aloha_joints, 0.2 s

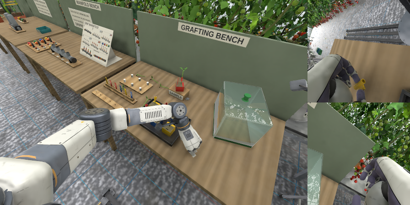R joints 56 69 -45 127 29 -91 71, 549 -376 344, 35 -19 -92, 81 -43 40, 20, tips 16 23 106, 17 71 107, 6 44 74, -10 40 66, -21 39 59. L joints 58 13 -81 68 101 -68 -109, 491 -66 21, 18 -27 -95, 83 56 0, 7, tips 17 -28 107, 18 -58 108, 7 -44 67, -10 -41 59, -22 -41 54. Torso joints 771. Base. Head 15 45. Camera 129 21 665, 68 18 -71, 26 -97 0
[1.014, 0.220, -1.411, 1.182, 1.764, -1.181, -1.902, 0.08, 0.017, -0.028, 0.107, 0.018, -0.058, 0.108, 0.007, -0.044, 0.067, -0.010, -0.041, 0.059, -0.022, -0.041, 0.054, 0.973, 1.211, -0.782, 2.216, 0.509, -1.584, 1.234, 0.20, 0.016, 0.023, 0.106, 0.017, 0.071, 0.107, 0.006, 0.044, 0.074, -0.010, 0.040, 0.066, -0.021, 0.039, 0.059, 0.771, 0.000, 0.000, 0.000, 0.258, 0.784]

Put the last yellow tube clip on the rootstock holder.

[1.032, 0.228, -1.416, 1.203, 1.776, -1.185, -1.885, 0.05, 0.017, -0.029, 0.106, 0.019, -0.054, 0.106, 0.007, -0.044, 0.068, -0.011, -0.042, 0.060, -0.022, -0.041, 0.054, 0.972, 1.211, -0.782, 2.216, 0.508, -1.583, 1.235, 0.20, 0.017, 0.023, 0.107, 0.017, 0.072, 0.107, 0.006, 0.044, 0.074, -0.010, 0.040, 0.066, -0.021, 0.039, 0.060, 0.772, 0.000, 0.000, 0.000, 0.257, 0.784]
